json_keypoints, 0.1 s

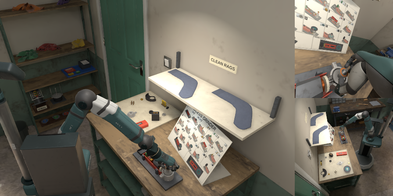R -29 -542 81, 15 -4 -99, -40 -92 -3, 22, tips 16 21 107, 16 73 108, 6 44 73. Base. Camera -961 -395 1139, 84 -4 -54, -6 -100 -2
{"arm": {"points": [-46.8, -538.1, 199.4, -20.9, -523.0, 81.4, -37.6, -561.7, 80.3], "thumb": [16.0, 21.2, 106.6], "index": [16.5, 72.9, 107.9], "middle": [6.1, 43.7, 73.1]}, "base": [0.0, 0.0, 0.000]}

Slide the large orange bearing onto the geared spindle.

{"arm": {"points": [-46.8, -538.1, 205.4, -21.0, -523.3, 87.2, -37.6, -561.6, 86.2], "thumb": [15.9, 21.4, 106.7], "index": [16.3, 72.8, 108.1], "middle": [6.1, 43.9, 73.7]}}
